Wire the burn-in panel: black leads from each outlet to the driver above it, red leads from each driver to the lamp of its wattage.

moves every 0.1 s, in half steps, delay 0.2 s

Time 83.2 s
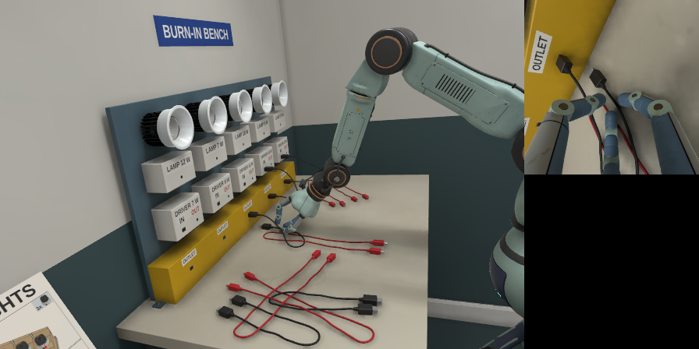C516 R502623526434569528564572473018t500484647i515509647m485508647e577503483

R500508500t500505500i496498500m505499500
R500508500t500505500i495498500m505499500
R499508502t500505500m505499500
R499508502t500505500i496499500m505499500
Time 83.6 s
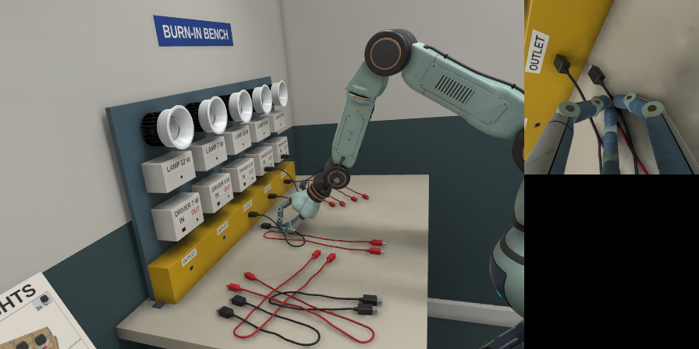C516 R502623526433569528564572473006t500489647i510504646m490504646e576503483

Rt500506499i495499500m505499500
Rt500508499i495499500m506499500
Ri494499499m507499499
R499508502t500508498i493498499m508499499
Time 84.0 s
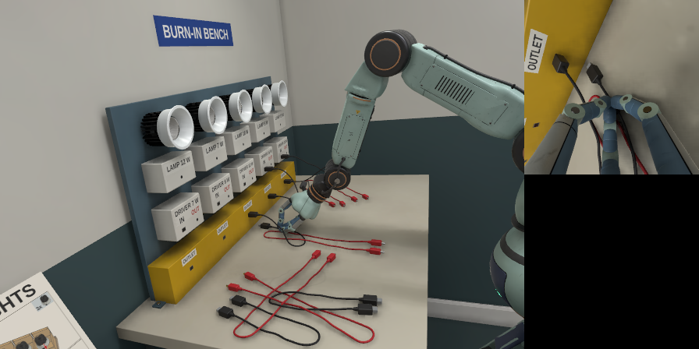C516 R503624526433569528564572473000t500492648i507502647m492502647e576504483

R506508502t500509495i492498496m509498496
R513506505t500515492i486495492m515495492
R525506508t500520489i481491487m521492487
R537504511t500521488i479490486m522491485
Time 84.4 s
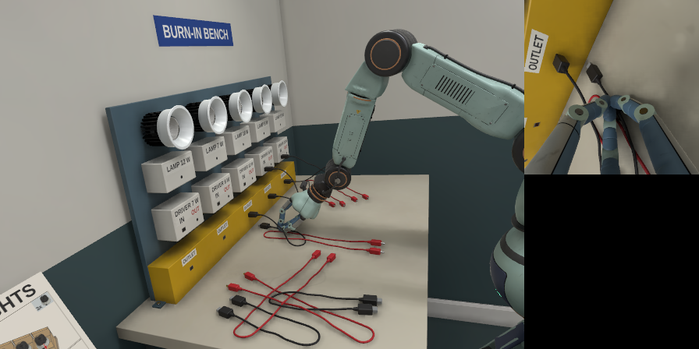C516 R503624526433569528564572473000t500492650i507501648m493501649e576503484

R545502512
R549502512
R553502514t500520489
R553502514
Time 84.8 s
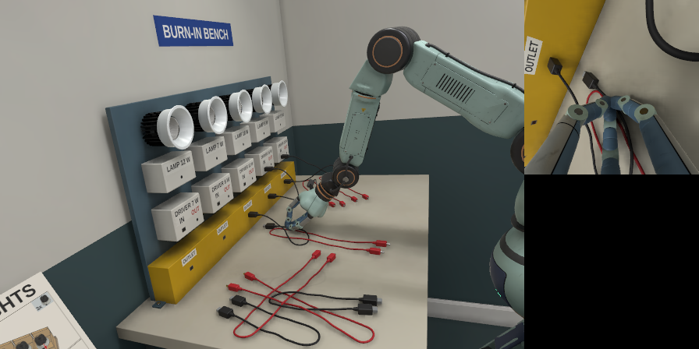C516 R510624528433569528564572473000t500493649i506502648m494501648e579502485

R551502513
R547502513i480490487m521490486
R529496508t500511493i488494492m513495491
R509490504t500496497i502502497m499503497
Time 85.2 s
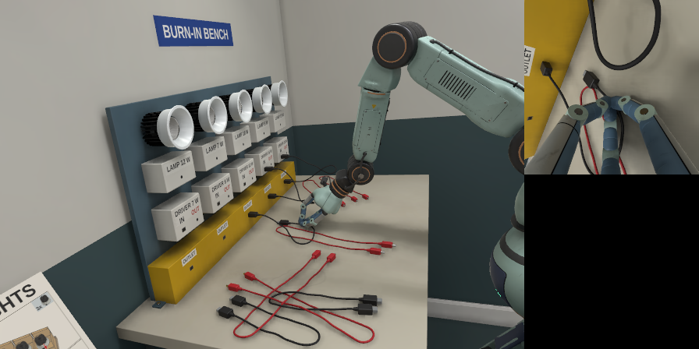C516 R521624530433569528564572473000t500493649i505502648m494501648e583499488

R499490502t500487498i511507499m490507498
R500490500i513508499m489508499
R500478500i512507500m489508500
R500464500i505503501m495504501
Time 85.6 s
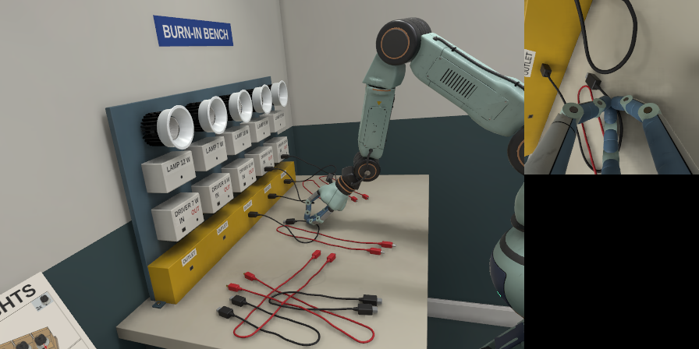C516 R524622531433569528564572473004t500489647i508504646m491504646e586498489

R500452500
R500450500m501500500
R500470500
R500492500
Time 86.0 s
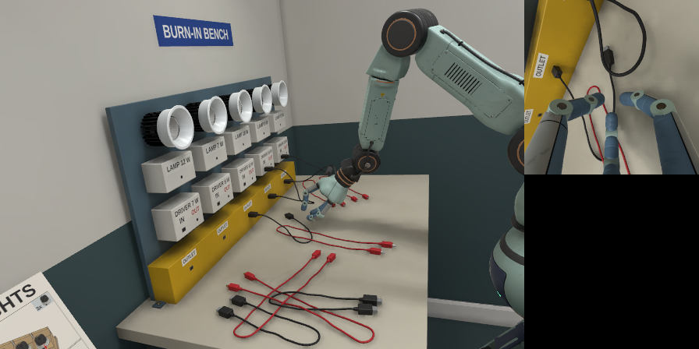C516 R525615531434569528564572473025t500481647i518511647m482511647e589493485

hold
hold
R500480500498500499500t500494500i504502500m495502500
R500462500496502500500
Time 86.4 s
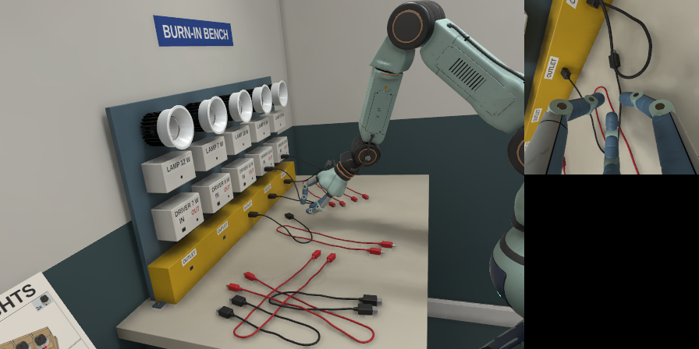C516 R525611531434569528564572473024t500480647i518510647m483510646e591490483

R501466498488508497500
R499480497481512490500m498501500
R496488498481516483500
R497496501484520480500
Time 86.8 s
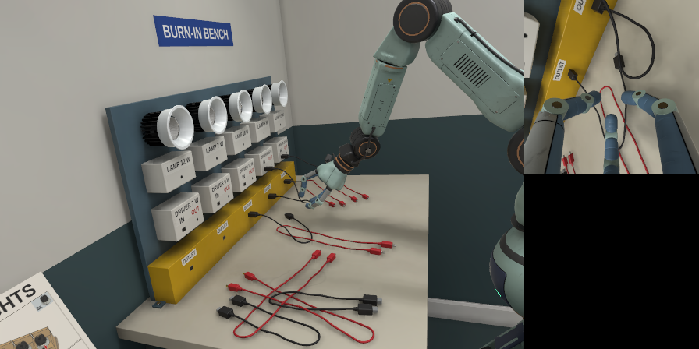C516 R525606531434570527564571470032t500475647i521512647m479512646e594486480

R498498504490524483500
R497502501495526485500
R497506501499530487500
R491512505507542488500
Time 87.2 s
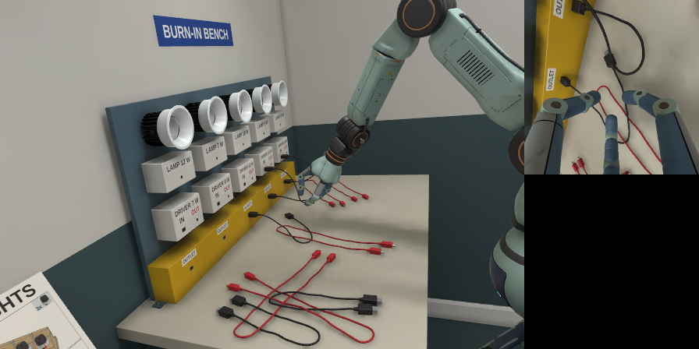C516 R525604531447581526566559453035t500475647i522512647m478512646e594484477

R489518506511548489500
R488518503515542495500
R487516505518530503500
R483514508519522510500
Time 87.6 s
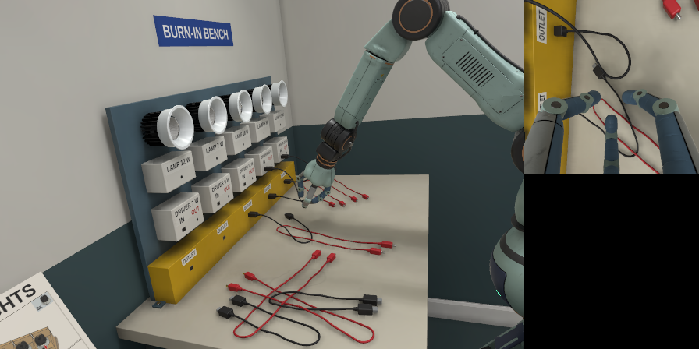C516 R524606533466584543554554436035t500475647i522512647m478513646e589486474

R478516510518518514500
R471514512513512514500
R469514513510506513500
R474512511507502509500
